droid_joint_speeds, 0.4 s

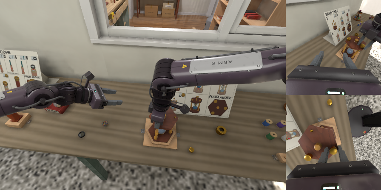R joints 109 14 -117 99 -65 14 97, 453 -26 1006, 0 0 -100, -98 22 0, 32. L joints 94 78 -112 116 -18 11 -106, 526 174 1072, 49 -70 -53, -82 -58 1, 64. Torso joints 812. Base. Head 6 47. Camera 135 11 1523, 68 7 -73, 10 -99 0

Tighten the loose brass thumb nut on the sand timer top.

[0.27, -0.15, -0.34, 0.06, 0.38, 0.20, -2.06, 0.71, 0.00, 0.00, 0.00, 0.00, 0.01, 0.00, 0.00, 0.41, 0.002, 0.000, 0.000, 0.000, 0.00, 0.00]
